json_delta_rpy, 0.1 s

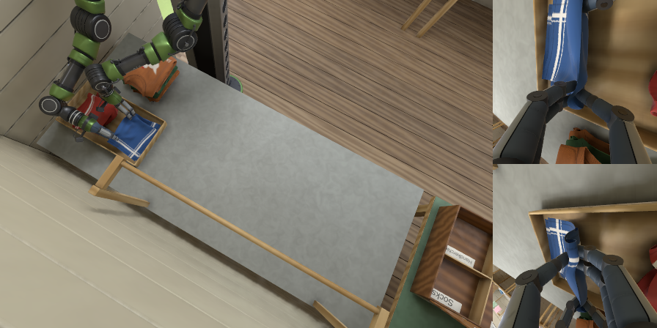R 618 -183 78, 3 51 -86, -23 -84 -50, 0, tips 0 -13 145, 12 3 146, -12 2 146. L 501 -151 78, 23 45 -86, -23 -84 -50, 0, tips 0 10 142, 12 -3 146, -12 -5 144. Base. Camera 857 429 1157, -25 -1 -97, -25 97 5

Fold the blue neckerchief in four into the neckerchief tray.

{"right": {"position": {"x": -0.8, "y": -1.2, "z": -2.2}}, "left": {"position": {"x": -0.9, "y": -1.1, "z": -1.9}}}
